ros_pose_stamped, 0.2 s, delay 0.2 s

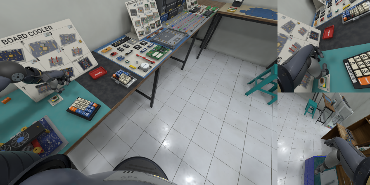R 109 -700 1007, 0 0 -100, 53 -85 0, 96, tips 15 -12 123, 21 106 124, 4 106 125, -13 107 122, -28 104 102. L 428 451 910, 0 0 -100, -100 4 0, 12, tips 17 -28 106, 18 -65 107, 6 -44 74, -10 -40 66, -21 -39 59. Base. Camera 124 12 1336, 61 10 -78, 16 -99 0
right_pose: {position: {x: 0.1085, y: -0.7002, z: 1.0075}, orientation: {x: -0.961, y: -0.275, z: 0.000, w: 0.000}}
right_gripper: {position: 0.0960}
right_thumb: {thumb_x: 0.0150, thumb_y: -0.0120, thumb_z: 0.1231}
right_index: {index_x: 0.0211, index_y: 0.1057, index_z: 0.1242}
right_middle: {middle_x: 0.0040, middle_y: 0.1063, middle_z: 0.1253}
right_ring: {ring_x: -0.0125, ring_y: 0.1067, ring_z: 0.1216}
right_little: {little_x: -0.0282, little_y: 0.1044, little_z: 0.1022}
left_pose: {position: {x: 0.4284, y: 0.4514, z: 0.9098}, orientation: {x: -0.693, y: 0.721, z: -0.001, w: 0.001}}
left_gripper: {position: 0.0116}
left_thumb: {thumb_x: 0.0173, thumb_y: -0.0280, thumb_z: 0.1060}
left_index: {index_x: 0.0177, index_y: -0.0654, index_z: 0.1074}
left_middle: {middle_x: 0.0060, middle_y: -0.0437, middle_z: 0.0744}
left_ring: {ring_x: -0.0098, ring_y: -0.0398, ring_z: 0.0657}
left_little: {little_x: -0.0215, little_y: -0.0387, little_z: 0.0594}
base: {forward: 0.0000, left: 0.0000, turn_left: 0.000}

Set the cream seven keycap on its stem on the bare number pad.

right_pose: {position: {x: 0.1089, y: -0.7005, z: 1.0072}, orientation: {x: -0.961, y: -0.275, z: 0.000, w: 0.000}}
left_pose: {position: {x: 0.3532, y: 0.5423, z: 0.9099}, orientation: {x: -0.739, y: 0.674, z: 0.003, w: 0.000}}
left_gripper: {position: 0.0119}
left_thumb: {thumb_x: 0.0173, thumb_y: -0.0277, thumb_z: 0.1061}
left_index: {index_x: 0.0176, index_y: -0.0656, index_z: 0.1074}
left_middle: {middle_x: 0.0059, middle_y: -0.0437, middle_z: 0.0750}
left_ring: {ring_x: -0.0098, ring_y: -0.0398, ring_z: 0.0656}
left_little: {little_x: -0.0215, little_y: -0.0389, little_z: 0.0594}
